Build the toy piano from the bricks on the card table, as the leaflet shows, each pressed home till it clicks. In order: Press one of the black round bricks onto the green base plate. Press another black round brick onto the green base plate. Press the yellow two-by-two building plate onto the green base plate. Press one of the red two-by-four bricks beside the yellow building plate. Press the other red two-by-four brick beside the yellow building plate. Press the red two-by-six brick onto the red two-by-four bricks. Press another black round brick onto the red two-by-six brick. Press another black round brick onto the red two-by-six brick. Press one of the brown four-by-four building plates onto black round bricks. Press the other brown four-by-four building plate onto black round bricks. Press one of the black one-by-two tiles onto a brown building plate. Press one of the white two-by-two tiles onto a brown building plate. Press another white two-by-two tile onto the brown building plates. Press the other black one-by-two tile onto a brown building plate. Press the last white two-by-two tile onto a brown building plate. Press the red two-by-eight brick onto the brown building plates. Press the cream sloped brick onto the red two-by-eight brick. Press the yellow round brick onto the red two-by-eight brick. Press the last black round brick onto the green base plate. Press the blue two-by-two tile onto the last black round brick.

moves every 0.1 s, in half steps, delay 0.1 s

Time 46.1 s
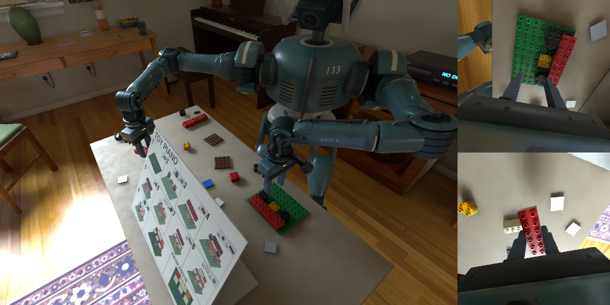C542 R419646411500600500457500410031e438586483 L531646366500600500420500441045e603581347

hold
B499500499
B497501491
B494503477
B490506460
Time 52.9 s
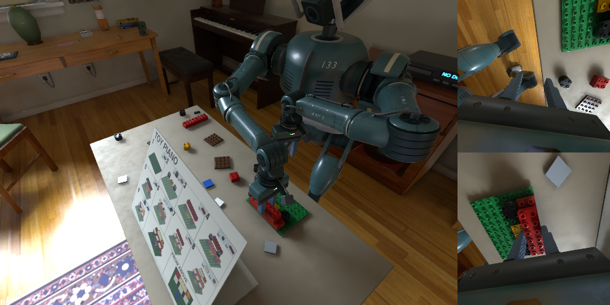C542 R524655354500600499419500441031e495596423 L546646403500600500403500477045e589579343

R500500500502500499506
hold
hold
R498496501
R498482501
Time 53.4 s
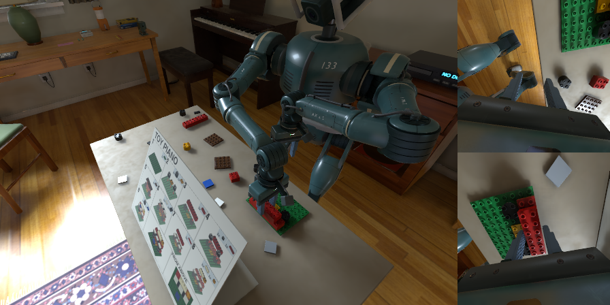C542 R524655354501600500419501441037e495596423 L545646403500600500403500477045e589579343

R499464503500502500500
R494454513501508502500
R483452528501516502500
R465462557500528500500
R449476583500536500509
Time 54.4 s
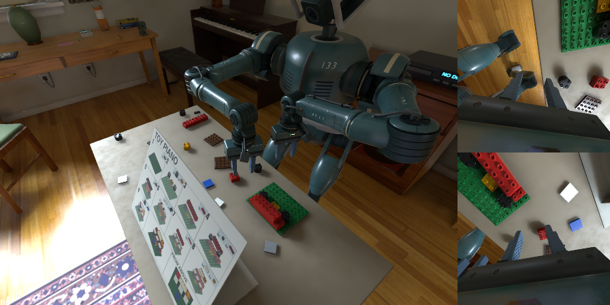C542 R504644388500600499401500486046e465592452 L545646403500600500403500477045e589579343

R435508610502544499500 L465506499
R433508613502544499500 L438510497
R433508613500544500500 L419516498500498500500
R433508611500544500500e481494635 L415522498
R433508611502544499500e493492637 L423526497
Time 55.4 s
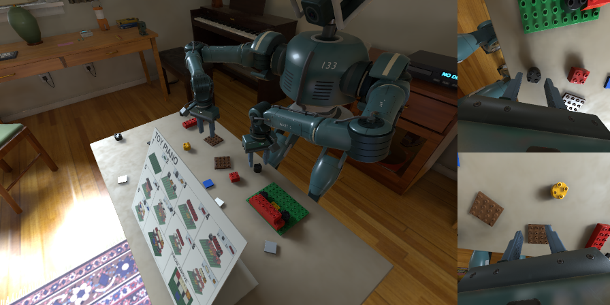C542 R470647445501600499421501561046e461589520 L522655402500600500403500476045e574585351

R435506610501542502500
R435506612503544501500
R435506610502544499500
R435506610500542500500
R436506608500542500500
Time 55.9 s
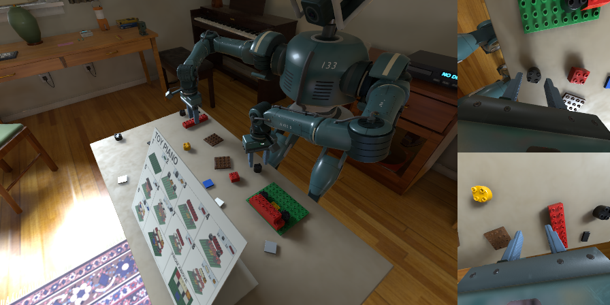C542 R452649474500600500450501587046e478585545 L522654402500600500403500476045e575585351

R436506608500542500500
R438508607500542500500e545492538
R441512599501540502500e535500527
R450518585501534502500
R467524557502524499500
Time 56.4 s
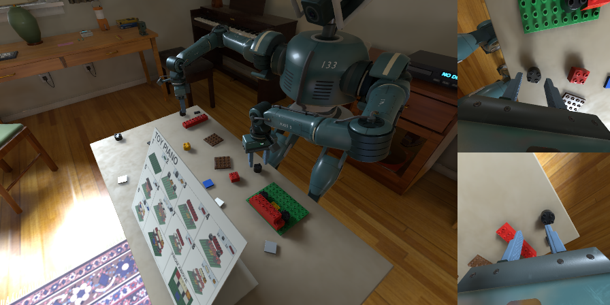C542 R437651500500600499484501599046e488583554 L522654402500600500403500476045e575585351

R480524532502514499500
R493516509
R497506503501502502500
hold
hold
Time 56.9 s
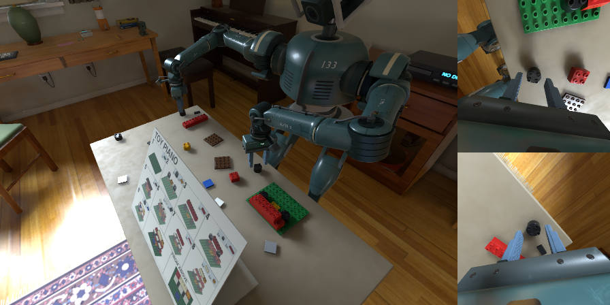C542 R434655505500600500491500600046e489582554 L522654402500600500403500476045e574585351

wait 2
L499504498500504500500
L499510498500508500500
L500522500
L500530500500502500472
L500526500
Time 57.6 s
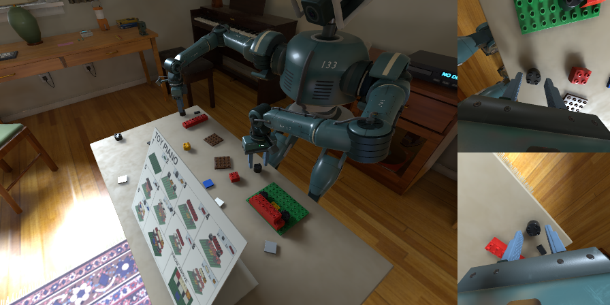C542 R434655505500600500491500600046e488582554 L522658402500600500402500480044e574588351

hold
L500502500
hold
hold
L502484499500506500500
L502466495500514500500
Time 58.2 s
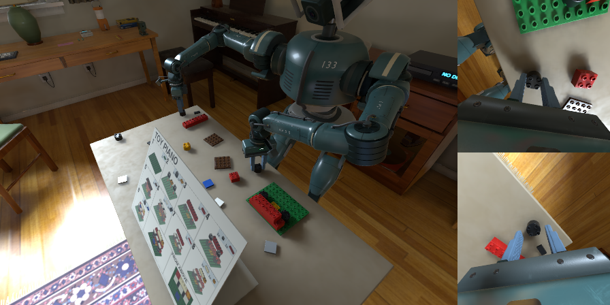C542 R434655505500600500491500600046e488582554 L522659402500600500402500481030e574588351

L506446476500526500500
L514440455500538500500
L523444428500548500500e560462467
L531454410500554500500e576470463
L533468396500556500500e585484464
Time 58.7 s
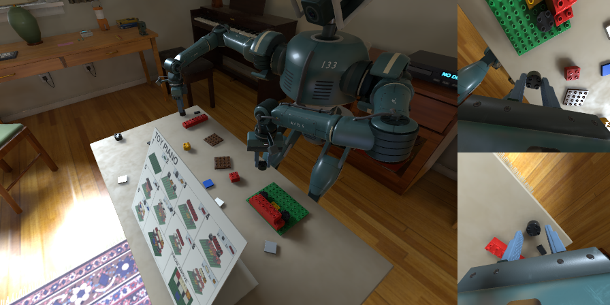C542 R434655505500600500491500600046e489582554 L526645388500600500401500517030e586580344

L535478393500556500500e584494468
L534486391499556498500e578500475
L534490391499558498500e571500482
L533500394500556500500e570502487
Re500506500 L529508406500552500500
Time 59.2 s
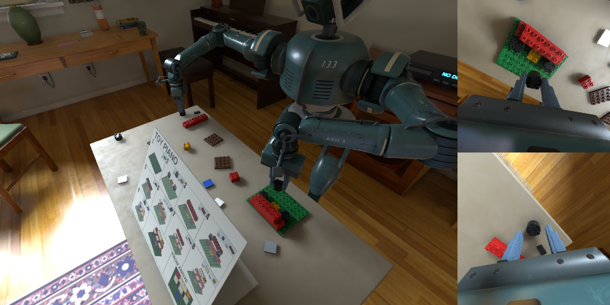C542 R434655505500600500491500600046e489583554 L536642360500600501422500562030e607579338

L523520428498542501500
L515532453498532501500
L508542477500520500500
L501538493
L500524500
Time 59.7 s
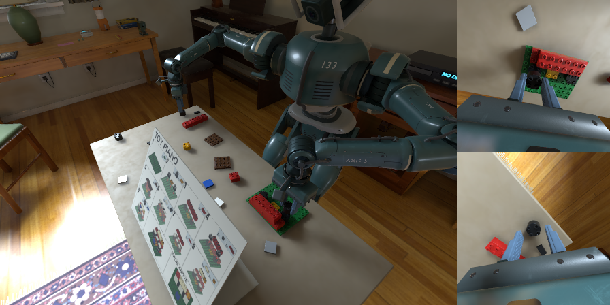C542 R434655505500600500491500600046e489583554 L539650349500600501440500580030e612583337

L500510500
hold
hold
L496500500500498500500
L492500497498496501500
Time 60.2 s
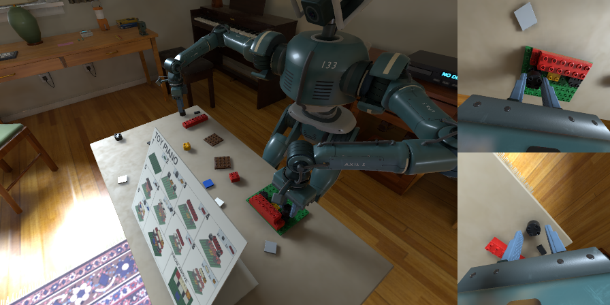C542 R434655505500600500491500600046e489583554 L539651348500600500439500579030e612584337

L492502497
L495502498500498500500
L497504499
L497506499
L500510500
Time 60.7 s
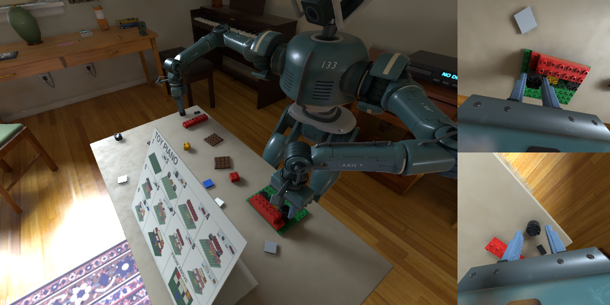C542 R434655505500600500491500600046e489583554 L538652348500600500438500578030e611584337

L500512500
L500514500
L500516500
L500516500
hold
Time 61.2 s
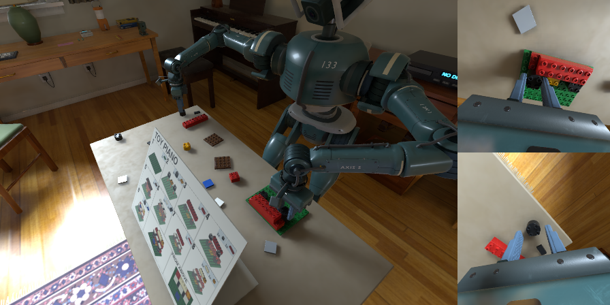C542 R434655505500600500491500600046e489583554 L538653348500600500438500579030e610585337

hold
R502506499 L500506500
R504512499500498500500 L500502500500498500510
R502524499 L500500500500498500507
R500530500500500500472
R500524500
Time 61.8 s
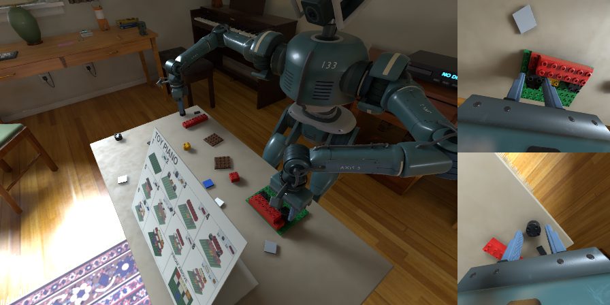C542 R435658505500600500490500599045e488583553 L538653348500600500438500578037e610585337

R500510500
hold
hold
hold
R501480497500490500500 L500484500
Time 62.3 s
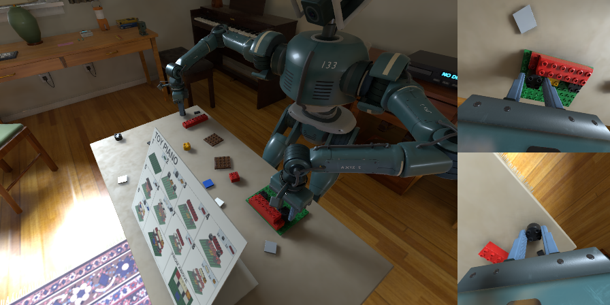C542 R435660505500600500490500600030e487583553 L538653348500600500438500578037e610585337

R505458491500478500500 L504466500500494500500
R519442473500460500500 L518450501500474500500
R536442449500446500500 L536448503500452500540
R552452421500432500500 L561450506500434500540
R564466403499424498500 L581458508500422500535e579478503
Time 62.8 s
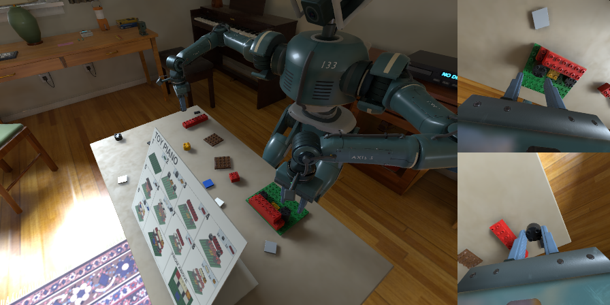C542 R442648494499600500452500588030e488582553 L545642349500600499417500556052e619581337

R568482395501422497500 L589466507502420499500e587482508
R569492392500420500500 L587472508502424499500e585488513
R571496392500420500500 L574480507501436497500
R571494394500420500500 L554486506499452498500
R571496392499420498500 L529494503499474498500
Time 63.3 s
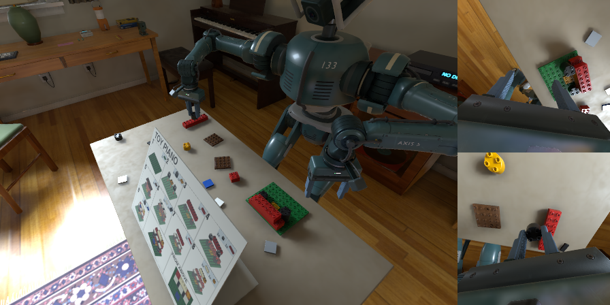C542 R460645467500600500406499534030e473586540 L565635351500600499400500498078e639578340

R571496392499422498500
R572496391500420500500e435514388 L500500500502500499500
R572494391500420500500
R571494392500420500500
R571496392499420498500
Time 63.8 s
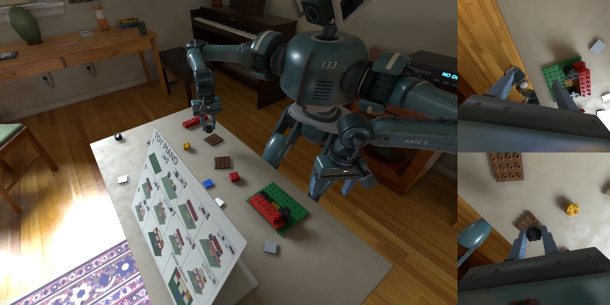C542 R479643439500600501407500463030e458590510 L566635351500600500400500494078e640578340

R572496391499420498500
R572494391498422501500
R571494392498422501500e507500361
R571494394499422498500e518494368
R572496391499420498500
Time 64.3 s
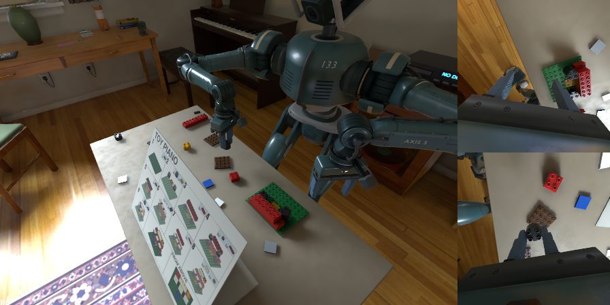C542 R497642410500600501455501411030e457591473 L566635351500600500400500494078e640578340

R571496392500420500500
R571494394498420501500
R571496394497420499500
R570502394499420498500
R565510400500426500500
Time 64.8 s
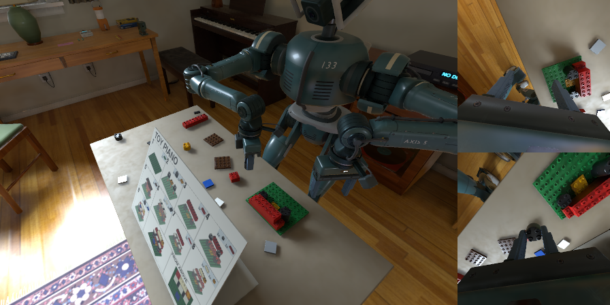C542 R516641383500600501525501403030e472590443 L566635351500600500400500494078e640578340

R554524416498436501500
R538536439497448499500
R518546469497468499500
R504546488497486499500
R497532499
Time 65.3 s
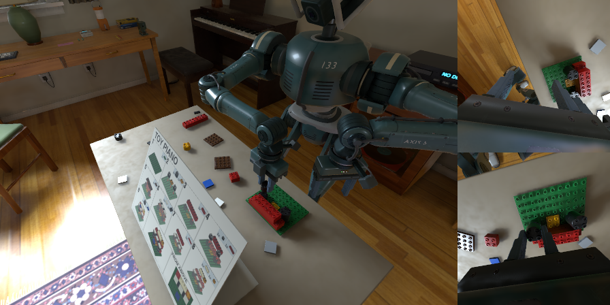C542 R525650369500600500561500421030e483594431 L566635351500600500400500494078e640578340

R498512501500500500500
R498500501
hold
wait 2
R495500498
R491502495500498500500
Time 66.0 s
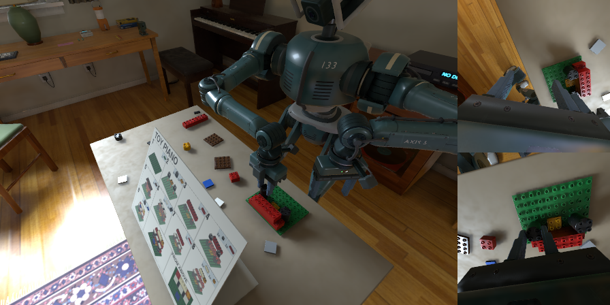C542 R524652369500600500561500421030e483595432 L566635351500600500400500494078e640578340

R491502495
R496504495
R499506496
R499508498
R500510500
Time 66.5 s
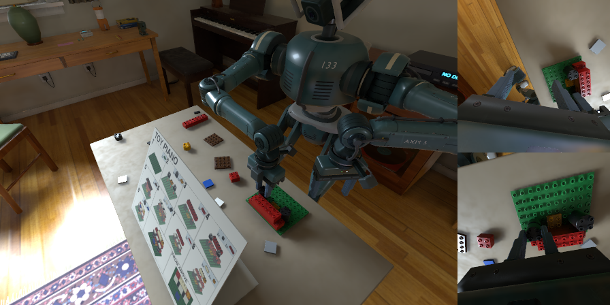C542 R523653368500600500562500421030e483595431 L566635351500600500400500494078e640578340

R500512500
R500516500
R500520500
hold
hold
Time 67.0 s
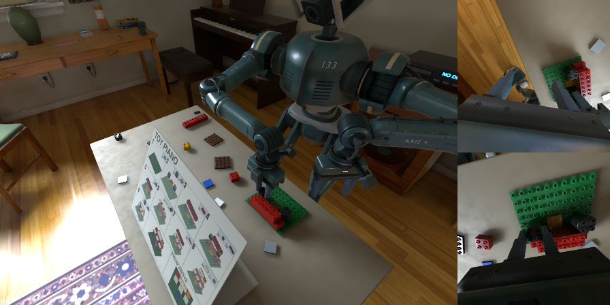C542 R523654368500600500562500421030e483596431 L566635351500600500400500494078e640578340

R498508501 L499502498
R498502501500500500510
R500500500500500500507
hold
hold
R500496500
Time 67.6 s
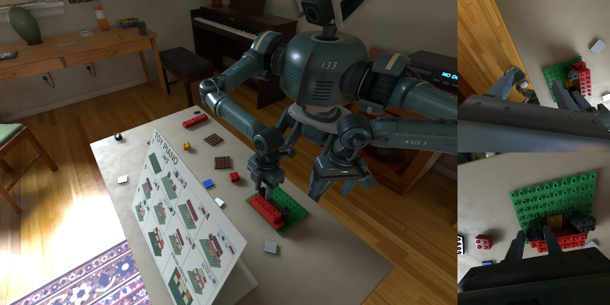C542 R523654368500600500562500421037e483596431 L566635351500600500400500494078e640578340

R501482502
R498466505
R490458517
R479462534500500500540
R465474564
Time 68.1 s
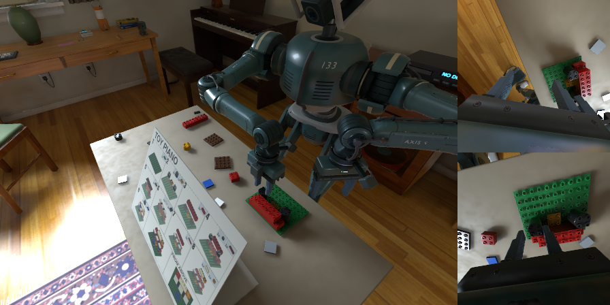C542 R522647370500600500562500421038e479592434 L566635351500600500400500494078e640578340

R451488587500498500500
R441500599
R439510605502498499500
R438514609
R438516609503498501500
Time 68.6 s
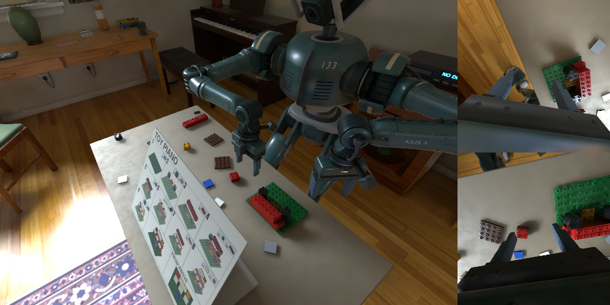C542 R508646394500600499563499422077e463592458 L566635351500600500400500494078e640578340

R438518609
R439518611502498499500
R440516608502498499500
R438516609
R438518609501498502500
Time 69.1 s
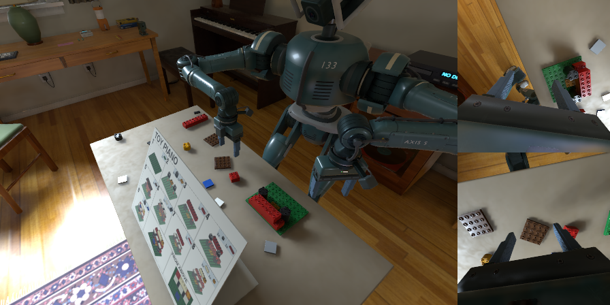C542 R493650422500600500564500423077e456593492 L566635351500600500400500494078e640578340

R439520606500496500500
R446522597
R454524579
R470528553503500501500
R482528531
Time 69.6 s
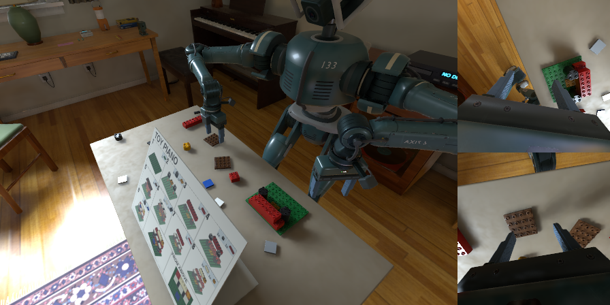C542 R479655447500600499565499424077e462592520 L566635351500600500400500494078e640578340

R494518511
R497506503
hold
hold
R498502501500498500500
R498508501500496500500
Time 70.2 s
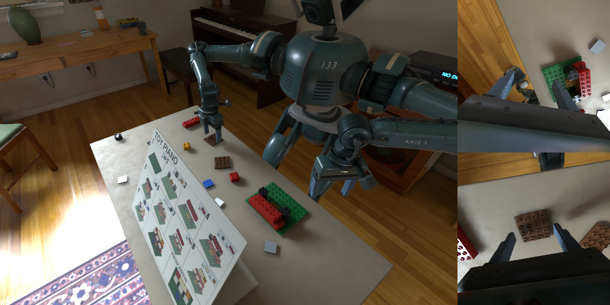C542 R477658449500600500565500424077e462592522 L566635351500600500400500494078e640578340

R498516501
R500522500500500500472
R500516500
R500508500500500500500
hold
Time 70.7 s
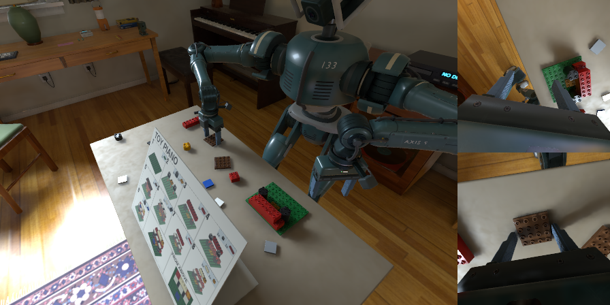C542 R477662449500600500566500425063e462593521 L566635351500600500400500494078e640578340

hold
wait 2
R502488495500504500500
R507476486500510500500
R518470465500522500500e484492459
R531470442500534500500
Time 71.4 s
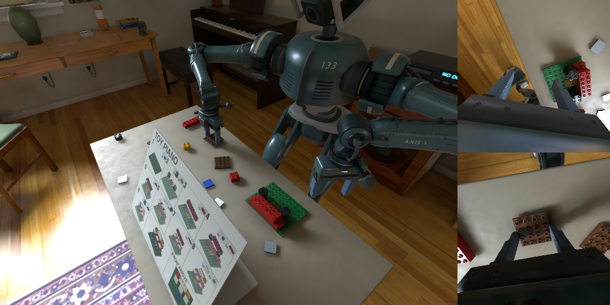C542 R478659447500600500563500422063e461592518 L566635351500600500400500494078e640578340

R542470416500544500500
R550474400499552498500
R555476391497558499500
R557476391498560501500
R556478393500558500500
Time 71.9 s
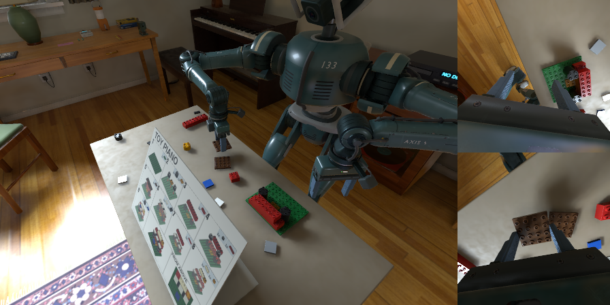C542 R490652424500600500523500403063e456594487 L566635351500600500400500494078e640578340

R557478391499558498500
R557478391497558499500
R557478391498560501500
R556480393498558501500
R554480394498558501500
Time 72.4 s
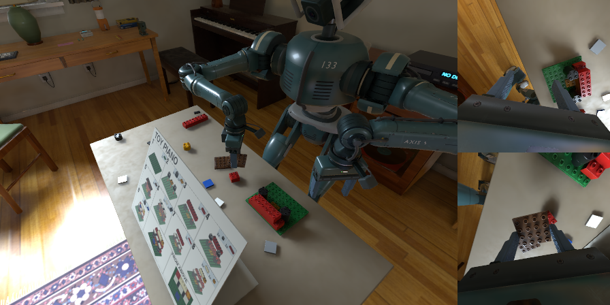C542 R505646395500600501471501404063e465594455 L566635351500600500400500494078e640578340

R555482391498558501500
R554486394498558501500
R551498402498552501500
R541510419497544499500
R524526447497532499500
